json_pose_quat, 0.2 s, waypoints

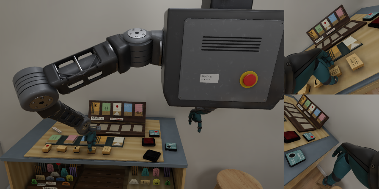R 393 -60 123, -1 0 -100, 94 34 -1, 53, tips 15 0 124, 15 93 125, 6 44 74, -10 40 66. L 270 498 49, 0 0 -100, -100 -6 0, 41, tips 16 -20 124, 23 -77 125, 7 -77 125, -10 -40 65. Base. Camera -620 209 652, 95 3 -33, 4 -100 2
{"right": {"position": [0.393, -0.060, 0.123], "rotation": [0.006, -0.576, -0.817, 0.002], "gripper": 0.053, "thumb": [0.015, 0.000, 0.124], "index": [0.015, 0.093, 0.125], "middle": [0.006, 0.044, 0.074], "ring": [-0.010, 0.040, 0.066]}, "left": {"position": [0.270, 0.498, 0.049], "rotation": [0.001, -0.728, 0.686, 0.000], "gripper": 0.041, "thumb": [0.016, -0.020, 0.124], "index": [0.023, -0.077, 0.125], "middle": [0.007, -0.077, 0.125], "ring": [-0.010, -0.040, 0.065]}, "base": [0.000, 0.000, 0.000]}

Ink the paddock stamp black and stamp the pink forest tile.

{"right": {"position": [0.394, -0.060, 0.123], "ring": [-0.010, 0.041, 0.066]}, "left": {"position": [0.270, 0.497, 0.035], "gripper": 0.042, "thumb": [0.015, -0.018, 0.124], "index": [0.024, -0.076, 0.125], "ring": [-0.010, -0.040, 0.066]}}
